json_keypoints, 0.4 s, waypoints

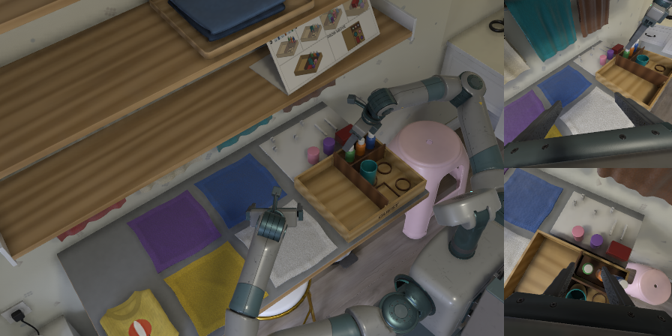R 594 -172 151, 34 6 -94, 17 -98 0, 64. L 532 244 230, 51 -50 -70, -70 -71 0, 128. Base. Camera -200 830 1588, 52 -36 -78, -66 -75 -8
{"right": {"points": [552.7, -179.8, 263.2, 586.6, -130.5, 150.9, 601.3, -213.7, 150.6]}, "left": {"points": [470.1, 304.1, 313.3, 480.1, 191.0, 229.7, 583.6, 296.8, 229.9]}, "base": [0.0, 0.0, 0.000]}

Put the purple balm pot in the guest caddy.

{"right": {"points": [603.6, -168.7, 260.4, 648.6, -131.6, 147.8, 640.6, -212.7, 147.5]}, "left": {"points": [470.2, 304.2, 313.4, 480.0, 191.1, 229.8, 583.6, 296.8, 229.8]}, "base": [-0.1, 0.0, 0.000]}
